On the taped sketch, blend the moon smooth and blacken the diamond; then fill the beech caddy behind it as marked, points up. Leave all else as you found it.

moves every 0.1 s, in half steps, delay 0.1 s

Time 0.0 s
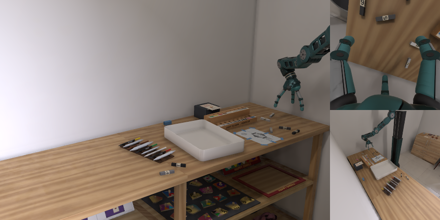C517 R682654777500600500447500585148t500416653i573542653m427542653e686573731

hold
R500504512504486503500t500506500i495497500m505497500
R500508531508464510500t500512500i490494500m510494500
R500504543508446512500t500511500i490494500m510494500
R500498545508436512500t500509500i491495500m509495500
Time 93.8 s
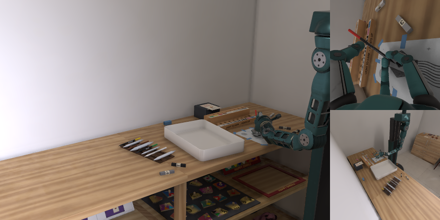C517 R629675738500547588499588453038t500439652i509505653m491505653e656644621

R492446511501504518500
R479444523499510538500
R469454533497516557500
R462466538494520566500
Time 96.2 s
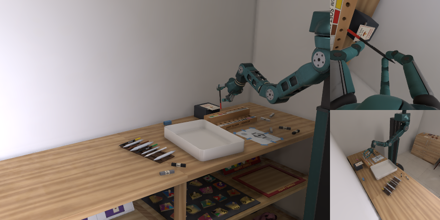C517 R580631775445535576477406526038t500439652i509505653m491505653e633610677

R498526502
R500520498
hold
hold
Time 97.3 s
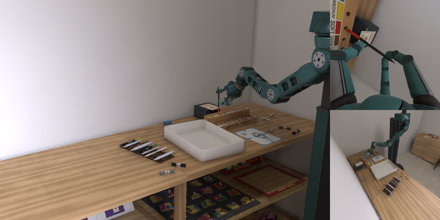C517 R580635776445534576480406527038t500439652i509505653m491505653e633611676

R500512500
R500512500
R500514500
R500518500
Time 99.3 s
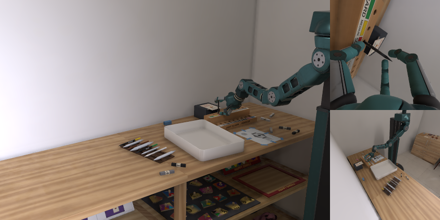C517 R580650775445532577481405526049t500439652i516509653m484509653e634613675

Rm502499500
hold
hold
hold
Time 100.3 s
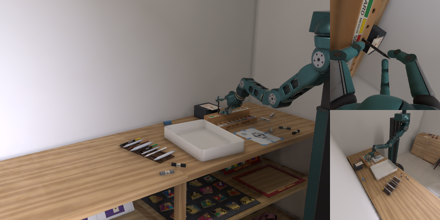C517 R582646772444533576478406524046t500439652i514508653m486508653e636617672

R506486458509474455500
R501500462509468443500
R500504465507468440500
R500504467507468442500
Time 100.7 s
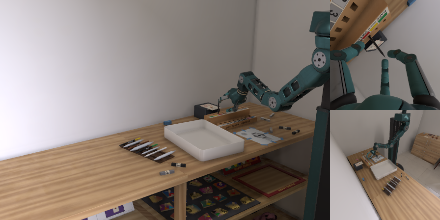C517 R583645763445551566440421510046t500439652i514508653m486508653e632617670

R500506465509468443500
R500506465509466443500
R498508465509466443500
R497506465509468443500
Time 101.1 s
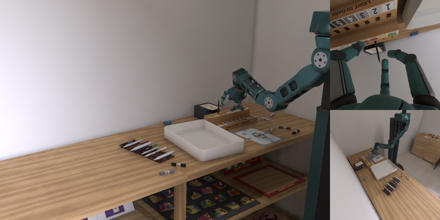C517 R583647756455569557412454487046t500439652i514508653m486508653e627617667

R497506465507470444500
R498506469505472450500
R499504475506478460500
R499502485503488476500
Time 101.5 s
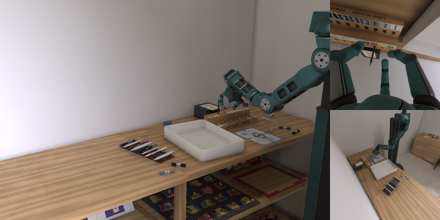C517 R583648749472581552406490466046t500439652i514508653m486508653e622618662

R501500496501496492500
R500500500
hold
hold
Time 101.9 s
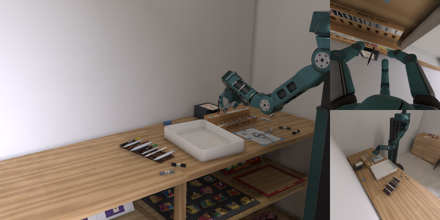C517 R583648748475581552407494465046t500439652i514508653m486508653e621618662

B504500500
B512500500
B521500500
B529500500
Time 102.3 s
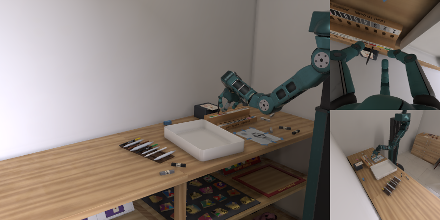C517 R580648746474581552407493465046t500439652i514508653m486508653e617618659

B536500500
B543500500
B549500500
B555500500
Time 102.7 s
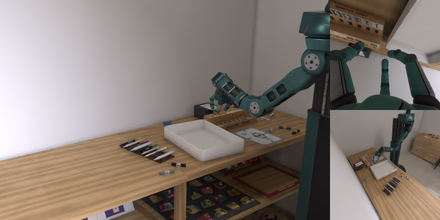C517 R565648735474581552407493465046t500439652i514508653m486508653e603618648

B560500500
B564500500
B568500500
B570500500
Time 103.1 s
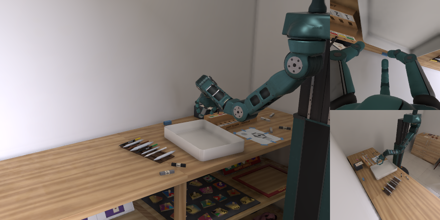C517 R543648718474581552407493465046t500439652i514508653m486508653e581618632

B570500500
B570500500
B569500500
B567500500
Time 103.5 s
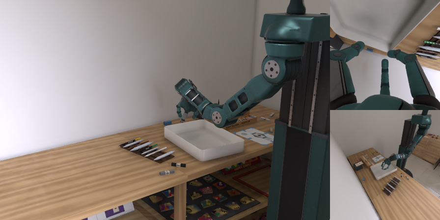C517 R518648699474581553407493465046t500439652i514508653m486508653e556618613

B564500500
B560500500
B555500500
B549500500
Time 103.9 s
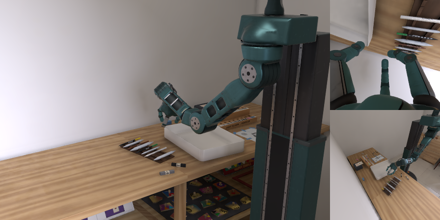C517 R496648683474581553407494465046t500439652i514508653m486508653e535618597

B543500500
B535500500
B528500500
B520500500
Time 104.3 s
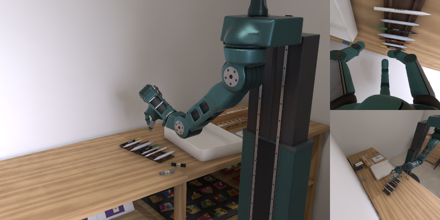C517 R483648674475581553407494465046t500439652i514508653m486508653e522618587

B512500500
hold
hold
R518524493502492478500t500504500m501500500 B500500500
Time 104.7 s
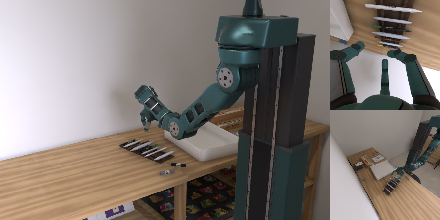C517 R481648672474581553407493465046t500439652i514508653m486508653e519618586

R534548482507482454500t500509500
R540560473507476440500t500514500
R540564471508474438500t500512500
R534564480505480450500t500512500
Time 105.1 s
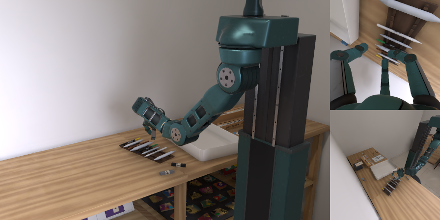C517 R490660667499584554419531451037t500452653i514508653m487508653e520624579

R525562488504486468500t500512500
R511548494503494484500t500512500
R503536496t500512500
R498518500t500512500
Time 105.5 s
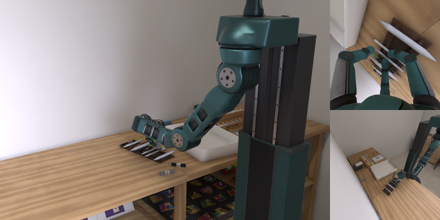C517 R493671665509582556428544447027t500466653i514508653m487508653e521625576

Rt500512500
R500500500t500512500
Rt500505500i498499499m501499499
Rt500505497i491495495m509495495
